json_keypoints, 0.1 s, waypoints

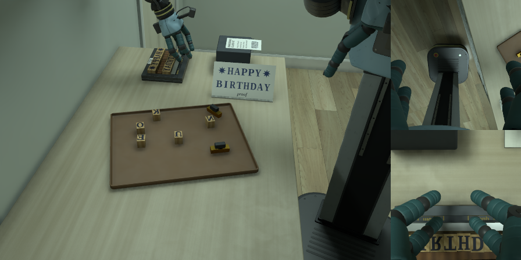R 15 -641 59, -15 39 -91, 94 35 0, 34, tips 19 -25 131, 19 25 131, -19 25 131, -19 -25 131. L 404 -80 326, 0 0 -100, 0 -100 0, 112, tips 19 66 131, 19 -66 131, -19 -66 131, -19 66 131. Base. Camera 1010 -82 629, -70 -37 -61, -47 88 1
{"right": {"points": [33.0, -688.4, 167.9, -10.1, -650.5, 59.1, 40.2, -631.9, 58.9], "thumb": [18.7, -24.9, 131.1], "index": [18.6, 24.9, 131.2], "middle": [-18.6, 24.7, 130.8], "ring": [-18.6, -24.9, 131.3]}, "left": {"points": [404.2, -79.9, 446.3, 404.0, -145.5, 326.2, 403.9, -13.8, 326.4], "thumb": [18.6, 66.1, 131.0], "index": [18.6, -66.1, 131.0], "middle": [-18.6, -66.1, 131.0], "ring": [-18.6, 66.1, 131.0]}, "base": [0.0, 0.0, 0.000]}

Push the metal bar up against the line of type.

{"right": {"points": [34.5, -689.1, 152.7, -8.7, -651.9, 43.9, 40.5, -632.8, 43.7], "middle": [-18.6, 25.0, 131.5], "ring": [-18.6, -25.1, 131.4]}, "left": {"points": [403.9, -79.9, 446.3, 403.8, -145.7, 326.3, 403.8, -14.0, 326.4]}, "base": [0.1, -0.7, 0.001]}
